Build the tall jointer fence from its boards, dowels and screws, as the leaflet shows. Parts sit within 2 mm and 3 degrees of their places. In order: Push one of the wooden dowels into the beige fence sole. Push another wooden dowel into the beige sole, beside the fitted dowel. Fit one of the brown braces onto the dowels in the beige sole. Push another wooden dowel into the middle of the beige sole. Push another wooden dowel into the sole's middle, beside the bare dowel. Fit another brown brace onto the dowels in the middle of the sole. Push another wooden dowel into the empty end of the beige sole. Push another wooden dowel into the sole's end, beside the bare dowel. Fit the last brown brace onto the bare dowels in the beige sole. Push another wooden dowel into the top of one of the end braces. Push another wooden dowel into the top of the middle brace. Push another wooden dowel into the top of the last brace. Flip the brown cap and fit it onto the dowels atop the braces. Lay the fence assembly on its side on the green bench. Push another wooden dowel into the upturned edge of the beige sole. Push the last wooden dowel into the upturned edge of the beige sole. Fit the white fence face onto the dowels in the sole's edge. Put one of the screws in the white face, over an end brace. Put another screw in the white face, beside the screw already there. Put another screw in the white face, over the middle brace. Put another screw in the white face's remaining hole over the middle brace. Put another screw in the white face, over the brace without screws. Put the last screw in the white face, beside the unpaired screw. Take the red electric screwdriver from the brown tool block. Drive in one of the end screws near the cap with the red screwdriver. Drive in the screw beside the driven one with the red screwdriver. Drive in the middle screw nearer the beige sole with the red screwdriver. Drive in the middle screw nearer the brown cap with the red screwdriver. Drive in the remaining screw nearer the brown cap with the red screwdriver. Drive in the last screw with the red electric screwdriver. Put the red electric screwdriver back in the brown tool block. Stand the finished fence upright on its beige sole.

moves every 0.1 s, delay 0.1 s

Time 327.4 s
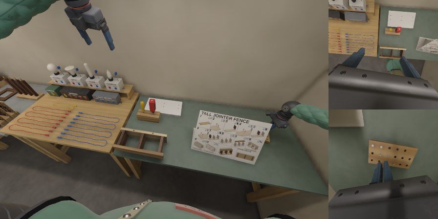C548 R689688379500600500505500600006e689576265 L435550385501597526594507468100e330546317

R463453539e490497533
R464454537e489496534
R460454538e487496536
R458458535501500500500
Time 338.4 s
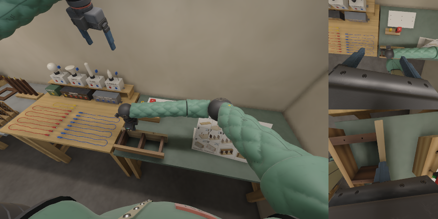C548 R448684372502600509505491599000e571610351 L436550386502597526594507468100e333545318

R501483495
hold
hold
hold
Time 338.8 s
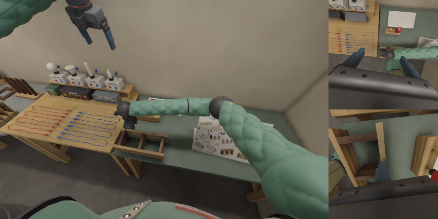C548 R448679371502600509505491599000e571608351 L436549384501597526594507468100e333545317

hold
hold
R501499500
R501499500
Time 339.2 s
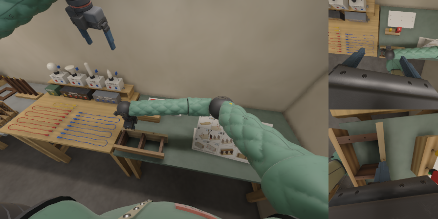C548 R448680371502600509505491599000e571608351 L436550385502597526594507468100e333545317

hold
hold
hold
hold
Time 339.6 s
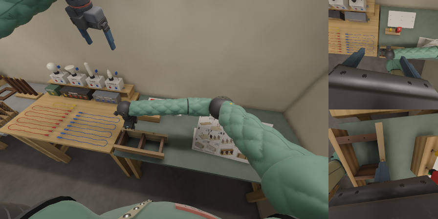C548 R448680371502600509505491599000e571608351 L436550385501597526594507468100e333545317

Re495494503
Re494482508
Re492474511
Re491473511
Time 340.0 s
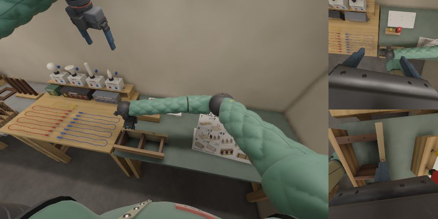C548 R448680371502600509505491599000e571605353 L436550385501597526594507468100e333545317

Re490472511
Re490479508
hold
hold
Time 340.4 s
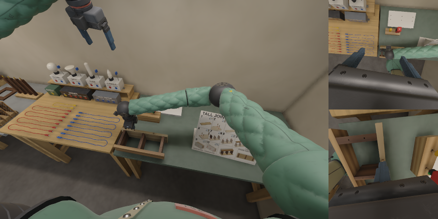C548 R448680371502600509505491599000e569593357 L436550385502597526594507468100e333545317

hold
R510499501500497501512 L503504502
R521499504500493501538 L505512506499500500500
R535499507500490501500 L508522511498499499500
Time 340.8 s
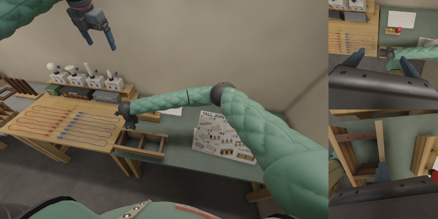C548 R450680372501600509502491600003e570593357 L437551386502597526594507468100e334545318

R545498510500486500540 L510530515498499499503
R556499512500482501538e547488496 L512542520498499499500
R562499513500480501540e553483494 L513548525498499498504
R567499516500479501536 L514554528497498498500
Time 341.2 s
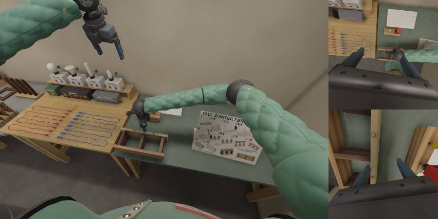C548 R470680377498600509480491598084e588589356 L440566393503597522595504469104e336551321

R566499518500478501500 L514557528496498498500
R563501524500477501500 L514558529497498498500e516526516
R561502531500476501500 L514559529497498498500e518525517
R555504538500476501500 L515558529497499498500
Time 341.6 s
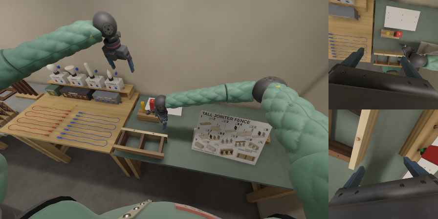C548 R496681386493599508450490586110e611581351 L445591406505598517596500472104e340561326

R551506547501475501500 L515559530497499498504
R543508554502475501500e507498497 L515559531497498498500
R536509559502476502500e498503500 L515559531497498497505
R527509561502477502500e487510504 L515558530497499497500
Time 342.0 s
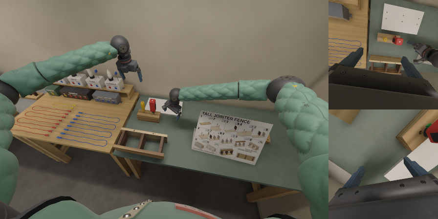C548 R515684407489599506423488563110e622578346 L451616419508599512596495474109e347572332

R523511561503478502500e478517507 L515557529497498498500
R521510564503478502500e471518509 L516558530497498498500
R521511561503479502500e465522510 L516557530498498498500
R517514552503481501500 L515557530498499498500
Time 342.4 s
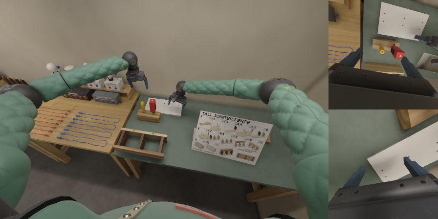C548 R526690436484599504407484532110e615583348 L457645433511599506597490477109e361585340

R514518542502484501500 L515557530497499498500
R508520524502491500500 L516557531497498498500
R503520509501497500500 L516557531497498498500
R500512500 L516556530497498498500
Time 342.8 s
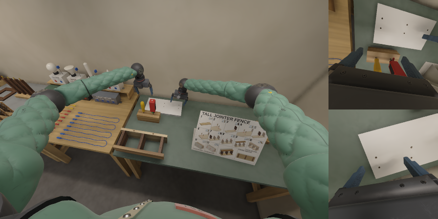C548 R530698448483598503403482518110e605591349 L463670446514599500597486480109e377596346

L515556529498498498500
L513550524499499498500
L510545517499499499500
L506533510
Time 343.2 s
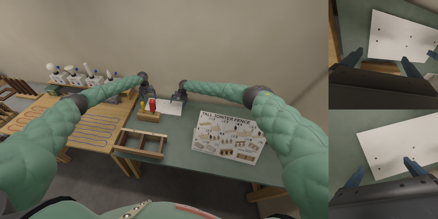C548 R529699448483598503403482518110e605592349 L467691456517599497597483482109e392604350

L503523503
L501511500
hold
L500497500
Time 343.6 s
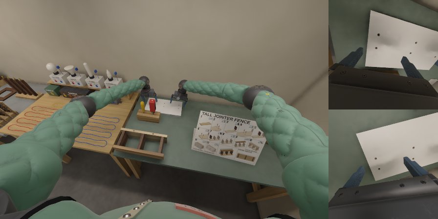C548 R529699448483598503403482518110e605592349 L468700458517599497597483482109e400609351

L500497500500500500500
hold
R501499499 L501498499
hold
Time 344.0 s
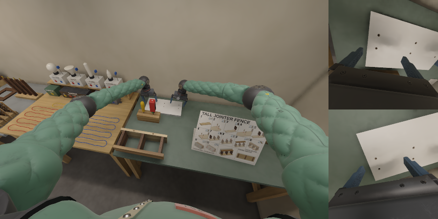C548 R529700448483598503403482518110e604592349 L468700458517599497597483482109e400609351

R501498498
hold
R501497498
hold
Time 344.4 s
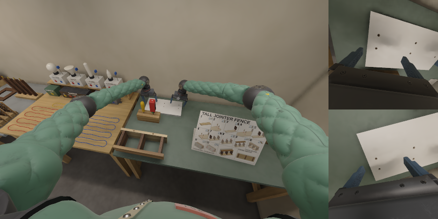C548 R529699448483598503403482518110e605592349 L468700458517599497597483482109e400609351

hold
hold
R500506499 L501505500
R499514499e477516502 L501513501
R499517499e475516503 L501516501
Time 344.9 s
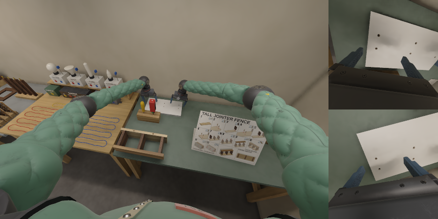C548 R529700448483598503403482518110e604592349 L468701458517599497597483482109e401609351

R500514500 L502513501
R500512499 L501511499
R501511498 L500511498
R501510498 L500510498
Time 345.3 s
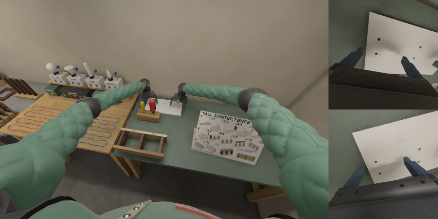C548 R529708448483598503403482518110e600596349 L469708459517598497597483482109e406612351

R501510498 L501509498
R501506499 L501505499
hold
hold
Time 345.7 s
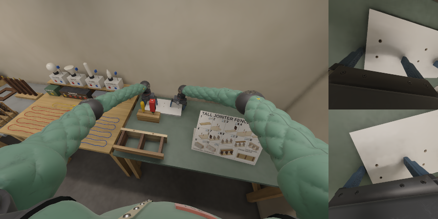C548 R529712448483598503403482518110e599599349 L469712459517598497597483482109e408613351

hold
R497498499 L503497498
R494498499 L506497498
R493498500 L507498497
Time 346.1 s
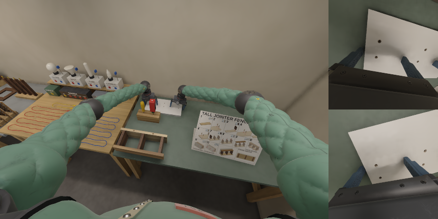C548 R528712448483598503403482518110e598599349 L470712459517599497597483482109e408613351

R494498500 L507498497
R492497500 L508498497
R490497500 L511498497
hold
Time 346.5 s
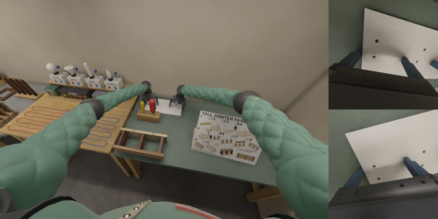C548 R527712449484599503403484518110e596599349 L470712459515599497597484482110e409613351

R490496500 L512496497
R490491499 L512491497
R490486499 L512486497
R490481499 L512482497
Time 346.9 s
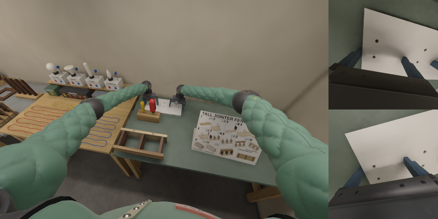C548 R527711448486599503403485518110e596599349 L470711458514599497597486483110e409613351

R490481499e488499503 L511482496
R490481499 L511482496
R490482499 L511484497
R490487499 L512488497
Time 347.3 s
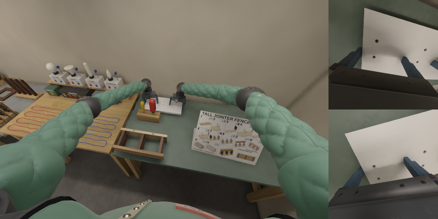C548 R527705448485599503403485518110e599594350 L470705458514599498597486483110e405610352

hold
hold
hold
hold
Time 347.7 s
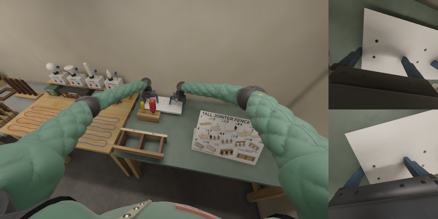C548 R527704448486599503403485518110e599593350 L470704458514599497597486483110e404610352

hold
hold
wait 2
R490485499 L511486497
R490474499 L511475497
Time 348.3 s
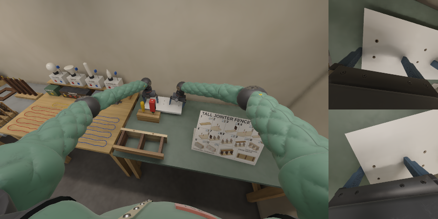C548 R527704448486599503403485518110e599593350 L470704458514599497597486482110e404610352

R490461500 L512461498
R490451499e499484505 L512452497
R490443499e501480505 L512444497
R490441499e500480505 L512442497
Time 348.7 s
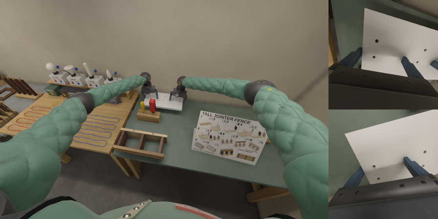C548 R527690448486599503403485518110e604586350 L470689458514599498597486483110e399605352

R490440500e500480504 L512440498
R490438499e500478505 L512440498
R489440497e499481504 L511442494
R488441492e502480502 L509441490
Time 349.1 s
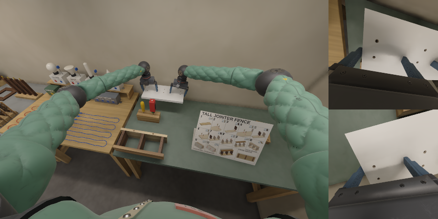C548 R527667448486599503403486518110e611573351 L470667458514599498597486483110e392595354

R483451478 L505451476
R478461464502500503500 L500462462500500496500
R473475453e510495496 L495477451
R472487449e508499496 L494488447500501496500
